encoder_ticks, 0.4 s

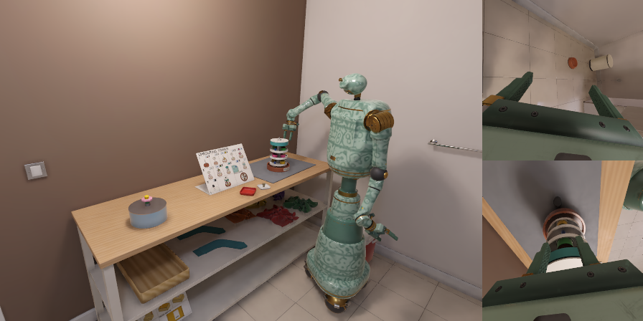R joints 44 116 -76 104 131 -57 -38, 226 -595 1118, 17 12 -98, -53 85 1, 50. L joints -14 -5 20 45 -4 -91 53, -78 326 689, -75 26 -60, -18 80 57, 110. Torso joints 507. Base. Camera 1066 1472 1621, -19 -93 -30, -98 20 0
2547,3369,1178,3232,3534,1399,1620,50,1891,1996,2274,2561,2006,1009,2656,110,507,0,0,2048

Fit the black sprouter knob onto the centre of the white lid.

2422,3225,1131,3159,3317,1516,1790,50,1891,1996,2274,2561,2006,1009,2656,110,506,0,0,2048
